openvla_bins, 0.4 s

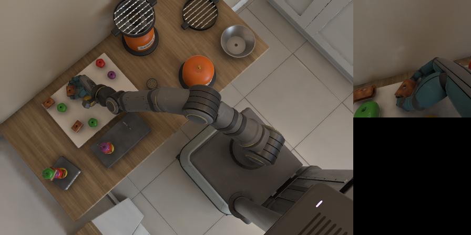R -370 -97 1090, -82 28 51, -23 -96 16, 22, tips 13 14 105, 13 60 106, 5 37 62. Base. Camera 1084, 0 -16 -99

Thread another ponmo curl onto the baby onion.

129 128 125 128 128 128 17 129 135 126 129 121 126 128 128 126 128 128 128
